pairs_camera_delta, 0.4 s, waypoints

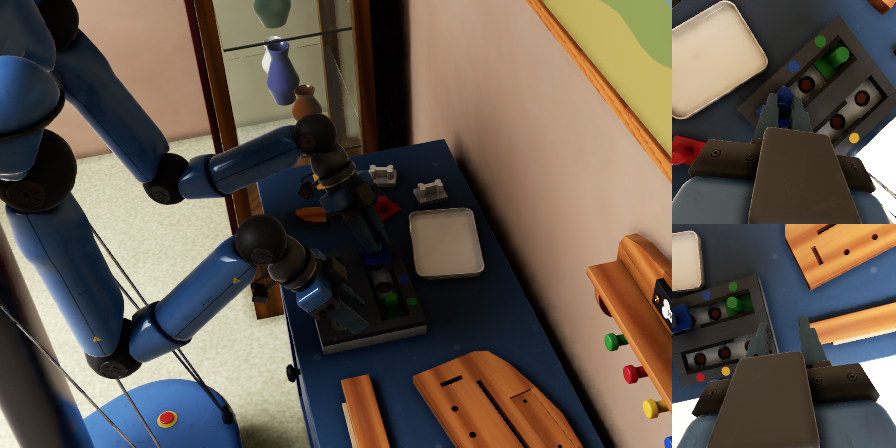R 31 144 1481, 63 54 55, 11 64 -76, 37. L 71 32 1665, 48 84 26, -64 54 -54, 18. Base. Camera 1198, -8 -75 -65

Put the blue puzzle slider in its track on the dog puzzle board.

R: position x=+0 y=+0 z=+0 | L: position x=+0 y=+20 z=+16 rotation rx=+0.2 ry=-0.3 rz=+0.3 grip=-18 | base forward=+0 left=+0 turn_left=+0.0
